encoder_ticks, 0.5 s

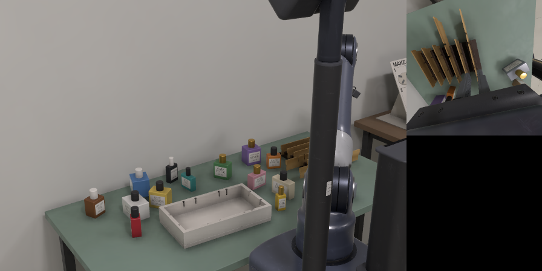R joints 46 46 63 0 71 42, 442 -392 144, -1 1 -100, -100 -3 1, 18. Torso joints 518. Base. Camera -799 908 899, 77 -49 -39, -55 -84 -2
2569,2572,2769,2049,2857,2531,18,518,0,0,2048

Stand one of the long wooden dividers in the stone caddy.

2575,2634,2771,2050,2786,2566,18,518,0,0,2048
